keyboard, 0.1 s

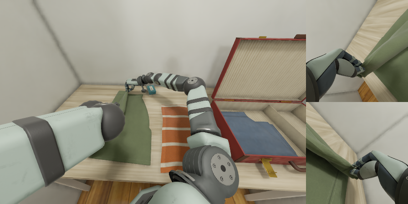R -183 441 592, -48 88 7, -86 -48 16, 1, tips 12 29 104, 18 43 106, 2 42 105, -11 40 103. L -230 359 183, -1 100 0, 98 1 -21, 0, tips 15 -29 105, 18 -41 105, 4 -40 105, -10 -38 103. Base. Head -43 43. Camera 512, 0 69 73, 100 0 0

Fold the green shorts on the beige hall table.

R> a7 x1 B -5 -5 -0.1
